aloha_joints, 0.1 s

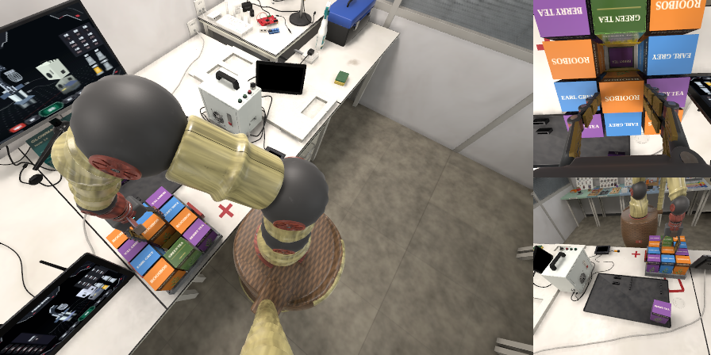R joints -24 2 43 99 0 36 30, 466 199 179, 0 0 -100, 10 99 0, 80. Torso joints 234. Base. Camera 9 141 955, 23 -38 -89, -85 -53 0
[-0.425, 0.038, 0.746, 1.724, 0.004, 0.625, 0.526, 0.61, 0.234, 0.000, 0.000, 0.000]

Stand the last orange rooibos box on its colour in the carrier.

[-0.426, 0.040, 0.746, 1.724, 0.003, 0.624, 0.527, 0.69, 0.234, 0.000, 0.000, 0.000]
